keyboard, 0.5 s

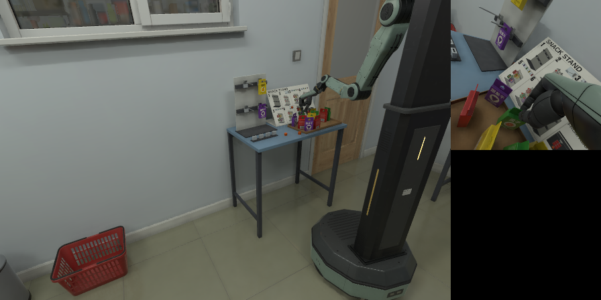R 573 503 1705, -7 100 4, -81 -8 58, 0, tips 20 47 148, 23 64 150, 8 52 86, -13 49 77. Base. Camera 622, -3 43 90, 100 8 0

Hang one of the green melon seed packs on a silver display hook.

> a22 r82 s26 e1 thumb 0 1 0 middle 0 0 -6 ring 0 1 -5
